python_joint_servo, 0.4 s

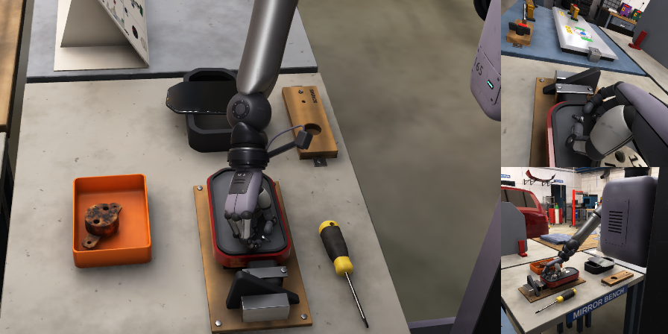R joints 96 25 40 93 19 -13 -77, 441 41 49, -34 33 -88, 64 77 4, 10, tips 15 24 91, 15 56 91, 5 37 62, -8 34 55. Torso joints 809. Base. Camera 665 871 969, -17 -73 -67, -98 18 6
arm.servo_j([1.679, 0.444, 0.696, 1.628, 0.332, -0.235, -1.346])
arm.gripper.move(0.010)
arm.move_thumb(0.015, 0.024, 0.091)
arm.move_index(0.015, 0.056, 0.091)
arm.move_middle(0.005, 0.037, 0.062)
arm.move_ring(-0.008, 0.034, 0.055)
torso.move(0.809)
base.move(0.000, 0.000, 0.000)

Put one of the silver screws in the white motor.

arm.servo_j([1.678, 0.444, 0.697, 1.627, 0.332, -0.235, -1.348])
arm.gripper.move(0.001)
arm.move_thumb(0.015, 0.029, 0.091)
arm.move_index(0.016, 0.047, 0.092)
